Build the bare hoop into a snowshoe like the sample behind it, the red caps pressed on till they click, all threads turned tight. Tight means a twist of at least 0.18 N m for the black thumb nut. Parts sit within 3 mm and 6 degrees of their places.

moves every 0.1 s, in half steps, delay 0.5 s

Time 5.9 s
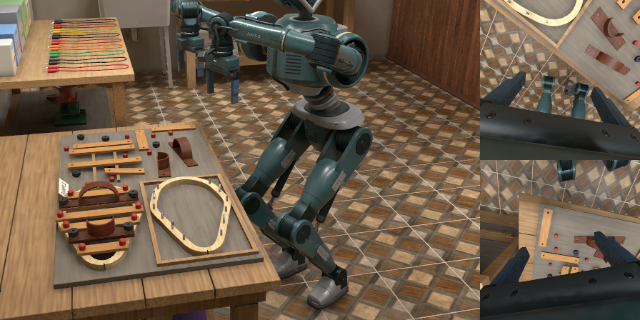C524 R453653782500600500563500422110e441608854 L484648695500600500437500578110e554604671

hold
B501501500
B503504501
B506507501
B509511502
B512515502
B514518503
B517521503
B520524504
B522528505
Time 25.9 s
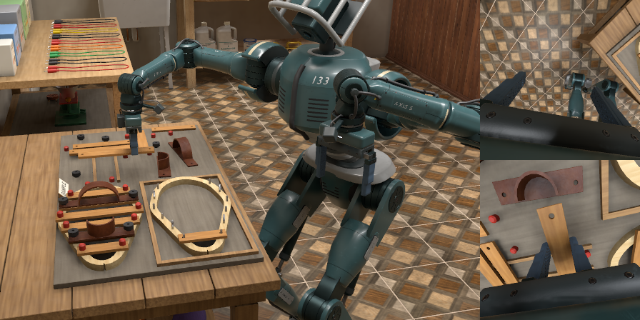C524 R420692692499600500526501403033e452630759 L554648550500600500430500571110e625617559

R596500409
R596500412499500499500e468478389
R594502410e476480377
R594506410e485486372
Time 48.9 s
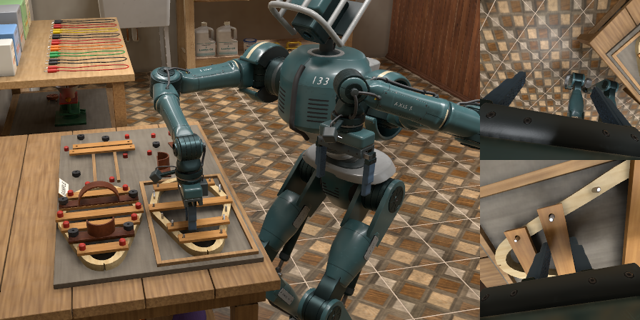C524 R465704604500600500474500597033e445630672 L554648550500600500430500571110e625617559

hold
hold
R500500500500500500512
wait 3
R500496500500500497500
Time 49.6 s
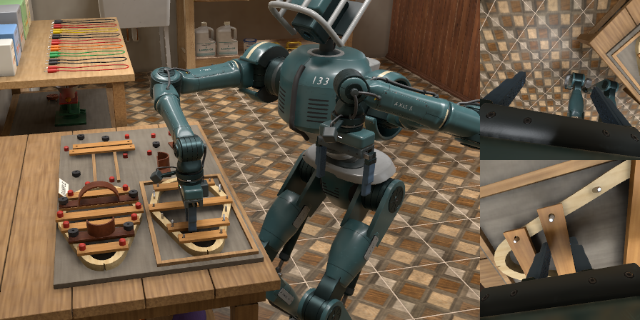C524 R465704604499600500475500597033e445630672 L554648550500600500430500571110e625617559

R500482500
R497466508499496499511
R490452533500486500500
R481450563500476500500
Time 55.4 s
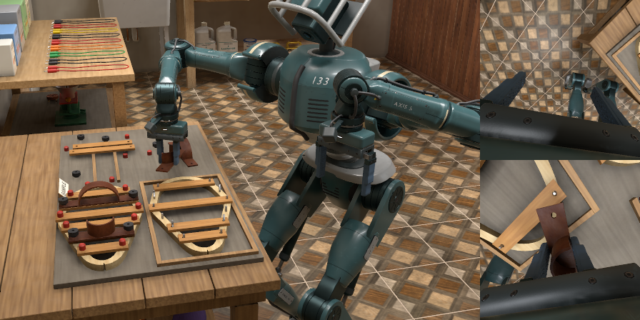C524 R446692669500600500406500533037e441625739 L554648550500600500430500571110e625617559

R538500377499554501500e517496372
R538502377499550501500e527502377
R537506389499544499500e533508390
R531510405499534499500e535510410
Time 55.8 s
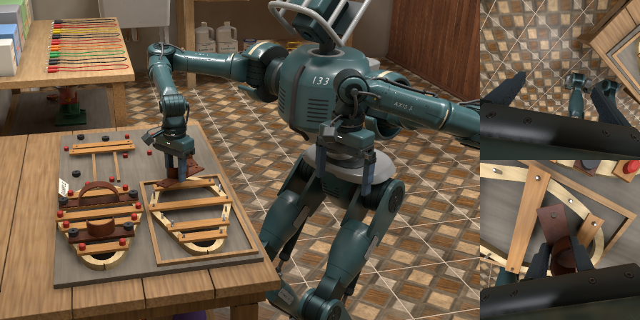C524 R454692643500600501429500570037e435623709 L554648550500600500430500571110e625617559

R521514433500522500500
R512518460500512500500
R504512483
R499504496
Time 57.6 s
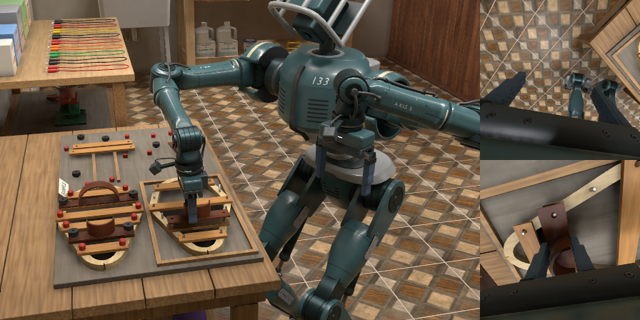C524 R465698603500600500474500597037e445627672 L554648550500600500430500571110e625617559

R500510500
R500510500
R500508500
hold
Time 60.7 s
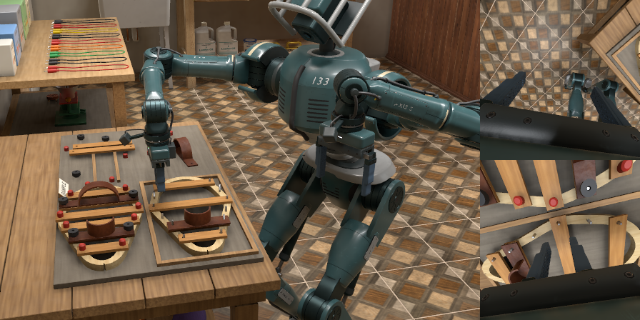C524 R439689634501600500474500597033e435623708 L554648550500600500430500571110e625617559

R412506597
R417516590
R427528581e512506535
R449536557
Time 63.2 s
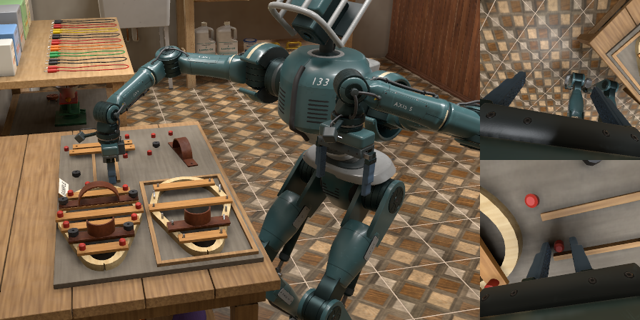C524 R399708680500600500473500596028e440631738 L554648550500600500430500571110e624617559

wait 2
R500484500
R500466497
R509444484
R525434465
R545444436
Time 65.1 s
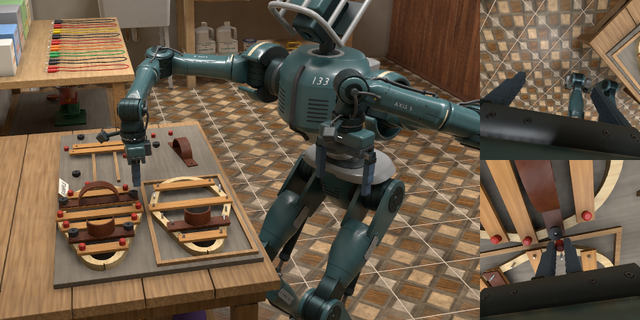C524 R429692636500600501472499596015e435624706 L554648550500600500430500571110e625617559

R572504401
R563510411
R554514425
R537520448
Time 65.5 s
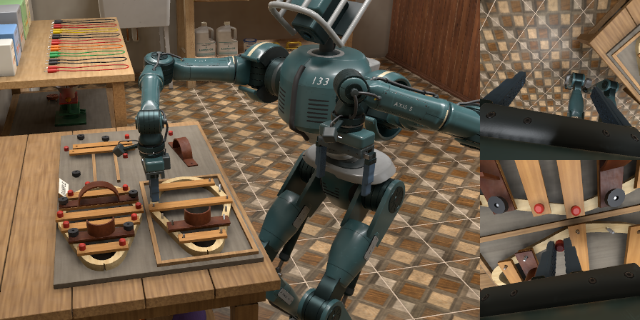C524 R444693614500600501472499596015e440624684 L554648550500600500430500571110e625617559

R519522473
R506516489
hold
hold
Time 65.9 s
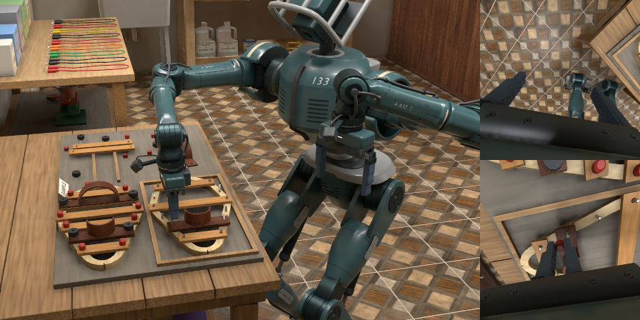C524 R458694593500600501472499596015e450627664 L554648550500600500430500571110e625617559

hold
hold
R501502501
R500506503
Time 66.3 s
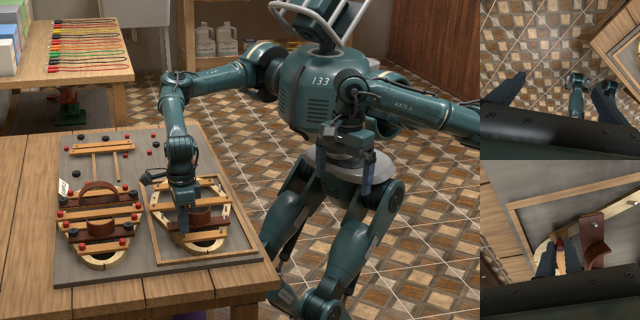C524 R462698587500600500472500596015e453629660 L554648550500600500430500571110e624617559

R499510501
R500514500
R500514500
R500514500
hold
R500504500
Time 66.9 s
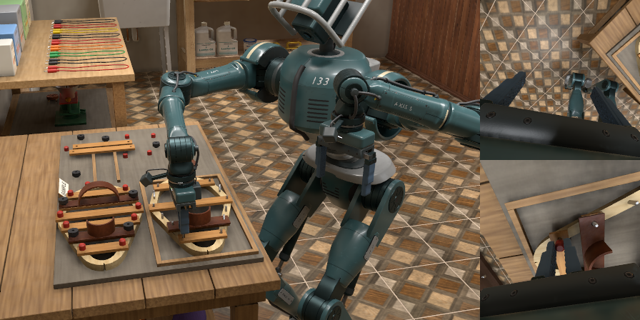C524 R462698588500600500472500596015e453630660 L554648550500600500430500571110e625617559

hold
hold
R500508500
R500516500
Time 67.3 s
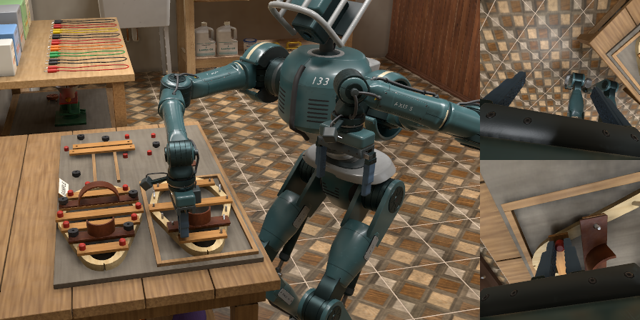C524 R462701588500600500472500596015e453631660 L554648550500600500430500571110e625617559

R501524501
R501528501
hold
R500522503
R500510503
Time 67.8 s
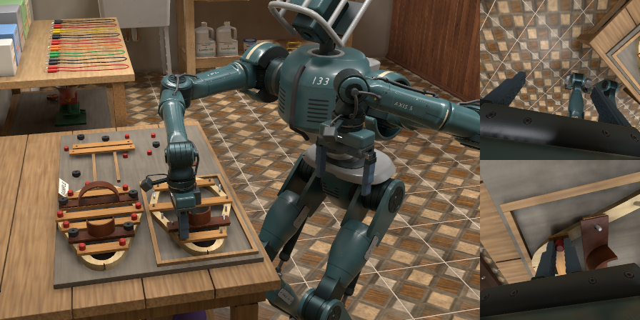C524 R462701588500600500472500596015e453632660 L554648550500600500430500571110e625617559

R500500503
R499498501
hold
R500496500
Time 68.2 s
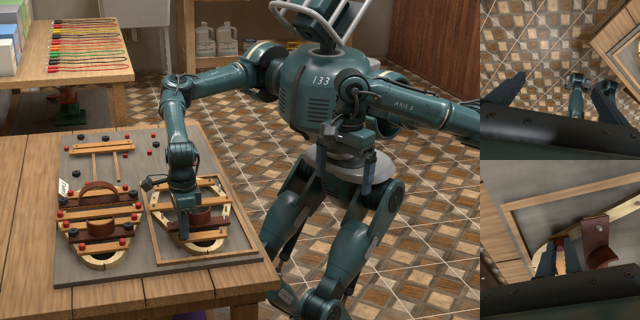C524 R462702588499600499472500596015e453632660 L554648550500600500430500571110e625617559

hold
R501496501500500500510
hold
R500498500
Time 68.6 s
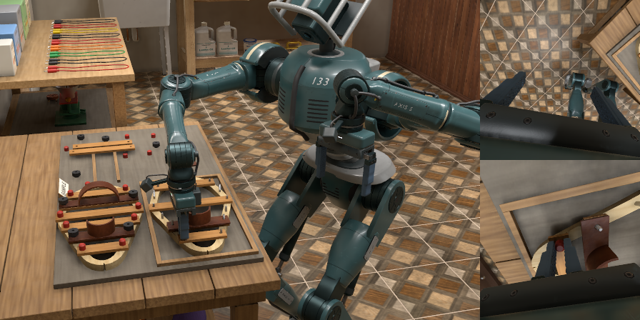C524 R461702588500600500472500596015e453632660 L554648550500600500430500571110e625617559

hold
R500498500
R500484500
R498464504500500500507
R491446529
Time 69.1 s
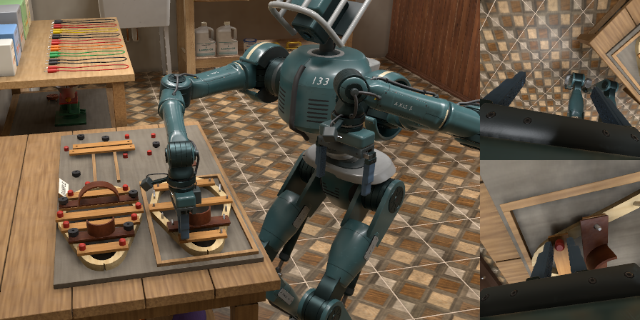C524 R462701588500600500472500596025e453631660 L554648550500600500430500571110e625617559

R481438560
R469452592
R464474616e444472606
R459490628e449480620
R460498629
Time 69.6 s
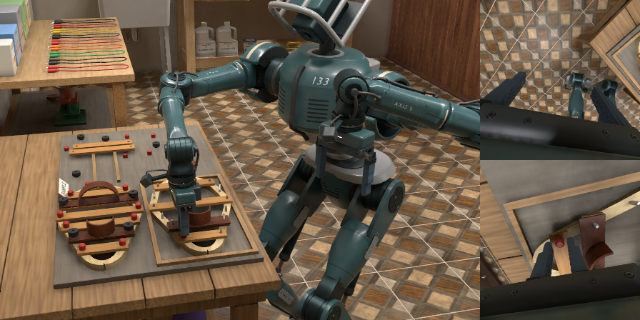C524 R461696589500600500472500596030e451627663 L554648550500600500430500571110e625617559

R460502627
R459502631
R459500631501498501500
R460500629
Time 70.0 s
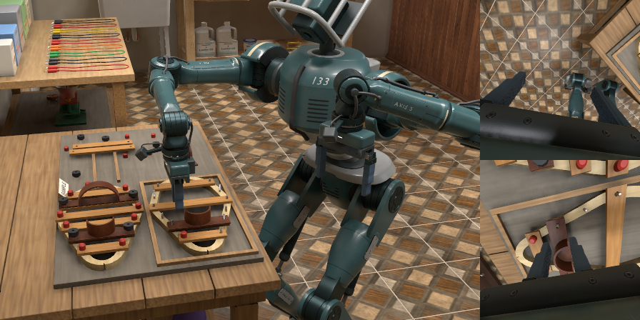C524 R455687610500600499472500596032e439621686 L554648550500600500430500571110e625617559

R459502631
R460502629e534512634
R459500631503500500500
R459500631
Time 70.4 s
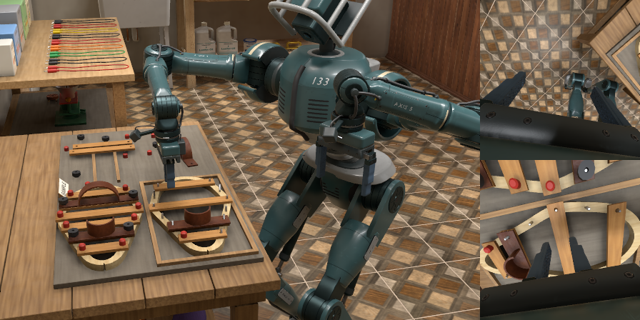C524 R448687638500600499472501596032e435622714 L554648550500600500430500571110e625617559

R460500629
R460500629
R459500631501500501500
R460502629
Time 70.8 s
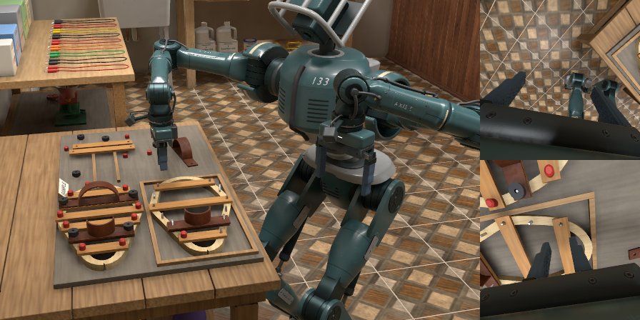C524 R440687666500600499471501596032e443625744 L554648550500600500430500571110e624617559

R459506631
R462512625503500500500e568524546
R467528613e558522534
R474544591e545518524
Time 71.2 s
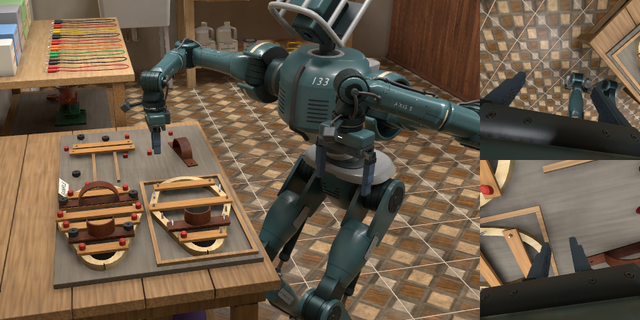C524 R432687693500600499471501596032e459632766 L554648550500600500430500571110e625617559

R483548556
R490542522
R497524505
R500508500
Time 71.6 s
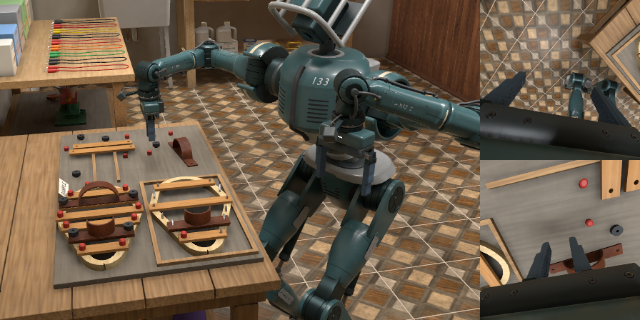C524 R424689721500600500471500596032e475637777 L554648550500600500430500571110e625617559

hold
R500500500
hold
R500508500
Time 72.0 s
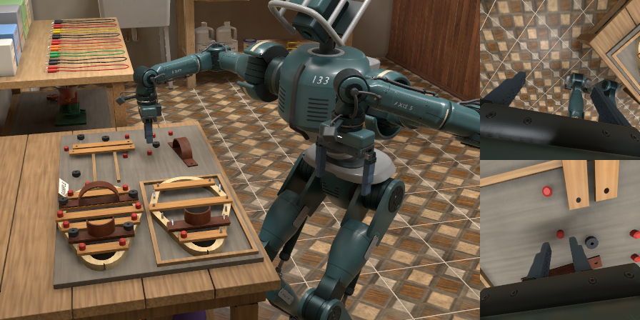C524 R422699731500600500471500596032e478638779 L554648550500600500430500571110e625617559

R500520500500498500500
R500534500
R500540500
R500536500
R500526500
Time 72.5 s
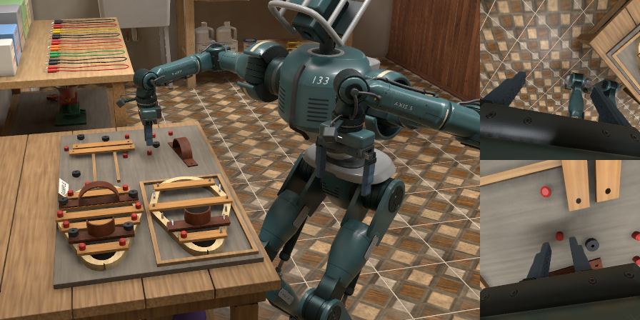C524 R422699731500600500471500596032e478638779 L554648550500600500430500571110e625617559

R500514500
hold
hold
R500500500500500500468
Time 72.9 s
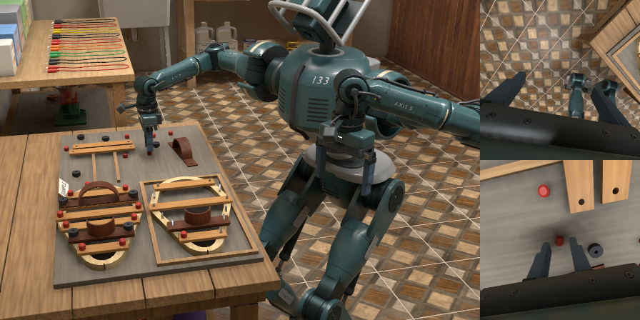C524 R422706731500600500470500595032e477637778 L554648550500600500430500571110e625617559

hold
hold
hold
hold
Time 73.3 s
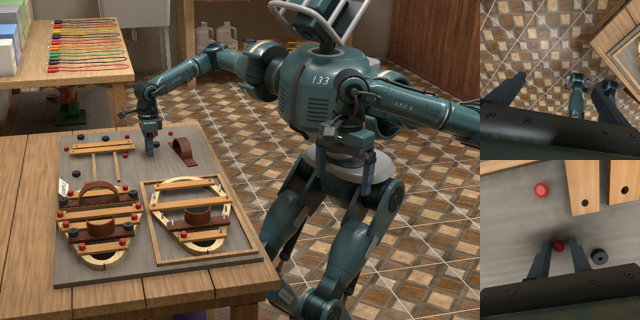C524 R422709731500600500470500595032e476637778 L554648550500600500430500571110e625617559

hold
hold
hold
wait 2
R500482500e504508502
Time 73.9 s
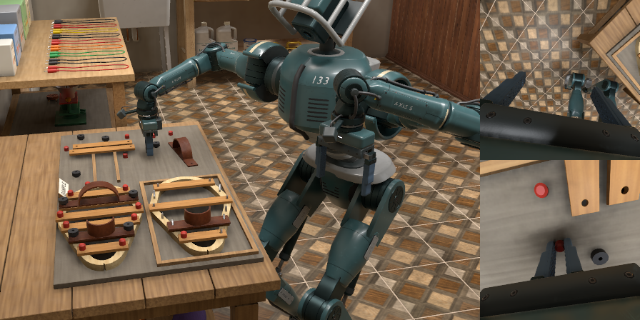C524 R422709731500600500470500595015e476637778 L554648550500600500430500571110e625617559

R501460499e510508505
R506434489e505504503
R513416475e500502500
R527418446
R540434416
R550462394
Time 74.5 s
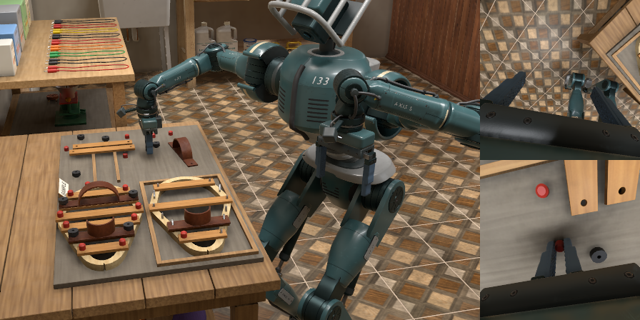C524 R422705731500600500470500596015e477638779 L554648550500600500430500571110e625617559

R553486385
R556498380
R556500380
R556502380
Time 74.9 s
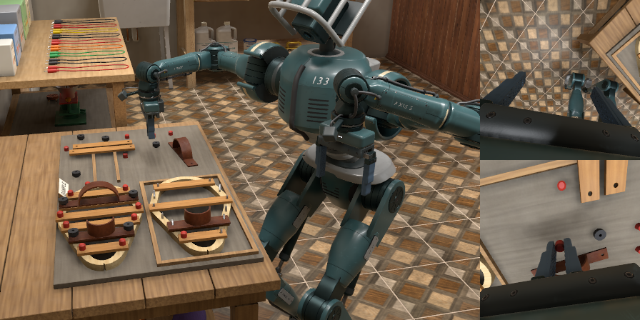C524 R427688719500600500470500595015e474637777 L554648550500600500430500571110e625617559

R556502380
R559502380497500500500e428464393
R559500380
R558498381499500499500
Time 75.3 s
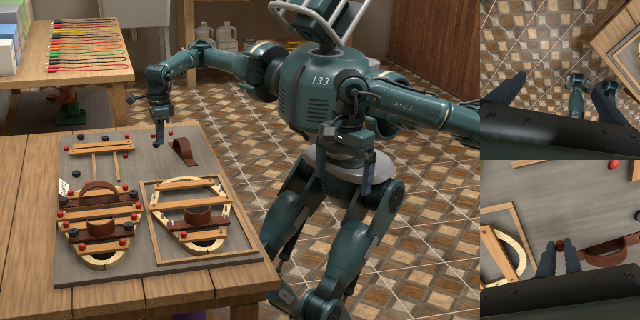C524 R438686695500600501470499595015e458631766 L554648550500600500430500571110e625617559

R558500379
R558500381
R558500381497500500500e488482363
R558500381e502484364
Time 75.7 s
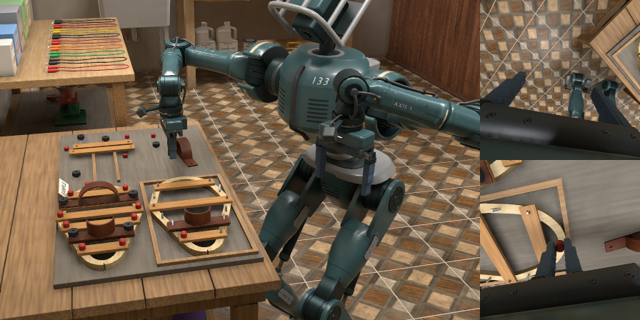C524 R450686669499600501470499595015e442624742 L554648550500600500430500571110e624617559

R556500380499500499500e515492366
R556500383499500499500e526498373
R558502381e537502376
R556506383e548508379
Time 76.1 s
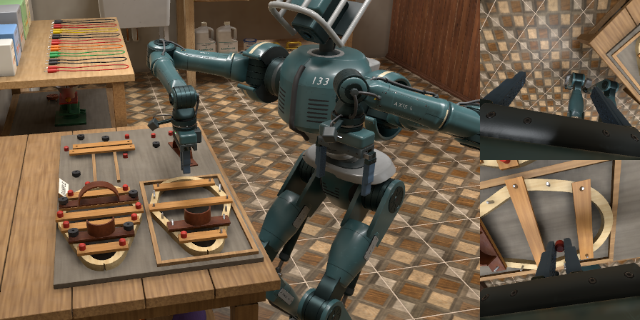C524 R462686644500600501470499595015e436620711 L554648550500600500430500571110e625617559

R553514385e553514394
R547530399499500499500
R537544419
R521546452
